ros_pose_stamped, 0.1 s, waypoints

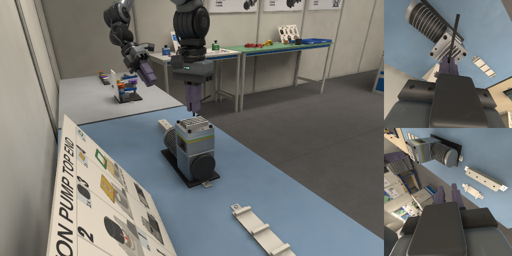R 299 -293 227, 0 71 -71, 0 -71 -71, 20. L 389 -5 215, 0 0 -100, -14 99 0, 4. Base. Camera 854 408 434, -67 -61 -42, -66 75 -3
right_pose: {position: {x: 0.2988, y: -0.2927, z: 0.2273}, orientation: {x: -0.923, y: 0.002, z: 0.000, w: 0.384}}
right_gripper: {position: 0.0196}
left_pose: {position: {x: 0.3890, y: -0.0051, z: 0.2145}, orientation: {x: -0.068, y: 0.998, z: -0.002, w: 0.001}}
left_gripper: {position: 0.0044}
base: {forward: 0.0000, left: 0.0000, turn_left: 0.000}

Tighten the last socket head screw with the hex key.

right_pose: {position: {x: 0.2992, y: -0.2921, z: 0.2280}, orientation: {x: -0.924, y: -0.003, z: -0.001, w: 0.383}}
left_pose: {position: {x: 0.3745, y: -0.0116, z: 0.2145}, orientation: {x: -0.295, y: 0.955, z: -0.002, w: 0.002}}
left_gripper: {position: 0.0000}
base: {forward: 0.0002, left: 0.0002, turn_left: -0.001}
